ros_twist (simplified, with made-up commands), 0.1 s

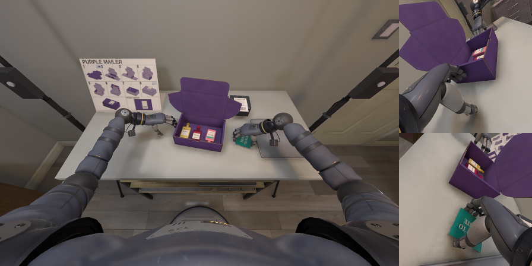R 500 -234 309, -1 2 -100, 35 94 1, 76, tips 15 -2 124, 21 89 126, 4 89 125, -13 88 121, -27 90 109. L 561 172 332, 4 -38 -92, -31 88 -37, 77, tips 15 -1 124, 21 -93 125, 4 -93 125, -12 -94 121, -28 -95 107. Base. Head 0 54. Camera 123 0 919, 58 0 -81, 0 -100 0

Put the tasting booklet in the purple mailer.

right_twist: {linear: {x: -0.115, y: 0.005, z: 0.000}, angular: {x: 0.00, y: 0.00, z: 0.27}}
right_gripper: {position: 0.061}
right_thumb: {thumb_x: 0.000, thumb_y: 0.000, thumb_z: 0.000}
right_index: {index_x: 0.000, index_y: 0.000, index_z: 0.000}
right_middle: {middle_x: 0.000, middle_y: 0.000, middle_z: 0.000}
right_ring: {ring_x: 0.000, ring_y: 0.000, ring_z: 0.000}
right_little: {little_x: 0.000, little_y: 0.000, little_z: 0.000}
left_twist: {linear: {x: 0.000, y: 0.000, z: 0.000}, angular: {x: 0.00, y: 0.00, z: 0.00}}
left_gripper: {position: 0.078}
left_thumb: {thumb_x: 0.000, thumb_y: 0.000, thumb_z: 0.000}
left_index: {index_x: 0.000, index_y: 0.000, index_z: 0.000}
left_middle: {middle_x: 0.000, middle_y: 0.000, middle_z: 0.000}
left_ring: {ring_x: 0.000, ring_y: 0.000, ring_z: 0.000}
left_little: {little_x: 0.000, little_y: 0.000, little_z: 0.000}
cmd_vel: {linear: {x: 0.000, y: 0.000}, angular: {z: 0.00}}
head: {pan: 0.00, tilt: 0.00}
